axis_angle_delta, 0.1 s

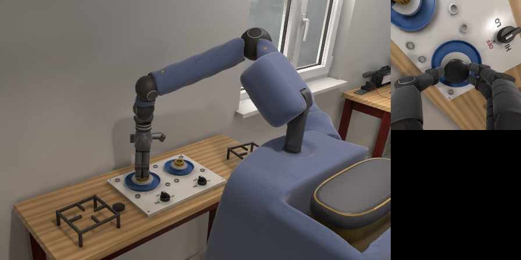R 750 -67 60, 1 1 -100, -80 60 0, 51, tips 0 -37 176, 15 36 178, -15 36 178. Base. Camera -396 716 871, 67 -62 -41, -66 -75 6

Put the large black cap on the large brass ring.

position: 0.0 0.0 -0.4; gripper: 3.6; thumb: 0.0 1.5 -0.4; index: 0.0 -1.1 -0.2; middle: 0.0 -1.1 -0.2
base: 0.0 0.0 0.0
